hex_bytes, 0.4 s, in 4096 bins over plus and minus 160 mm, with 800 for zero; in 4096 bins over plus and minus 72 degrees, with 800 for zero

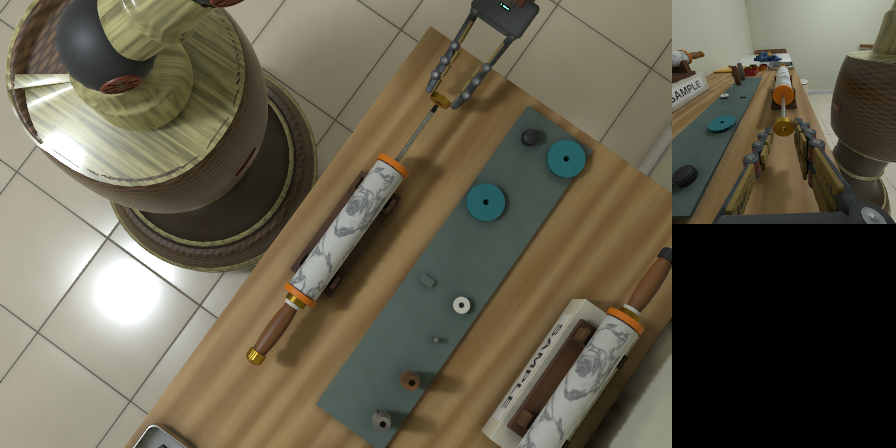R 172 1287 333, -55 35 -76, -81 0 58, 32. Base. Camera 1352, -1 100 9, 100 1 0

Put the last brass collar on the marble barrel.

81D7FE8AA800800800CEF800800800
